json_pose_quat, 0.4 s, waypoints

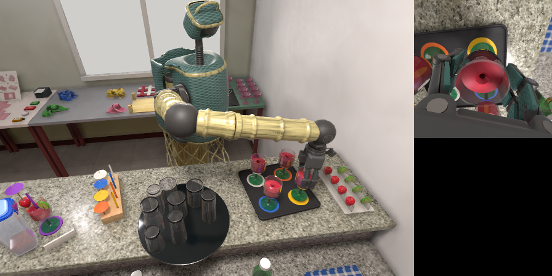R 779 21 1235, -1 0 -100, 72 -69 -1, 70. Base. Camera 1094 -667 1954, -66 44 -61, 57 82 -2
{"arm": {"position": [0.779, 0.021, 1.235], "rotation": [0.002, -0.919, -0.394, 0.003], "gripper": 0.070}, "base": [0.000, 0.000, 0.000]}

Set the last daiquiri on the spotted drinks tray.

{"arm": {"position": [0.780, 0.020, 1.234], "rotation": [0.004, -0.921, -0.390, 0.003], "gripper": 0.064}, "base": [0.000, 0.000, -0.001]}
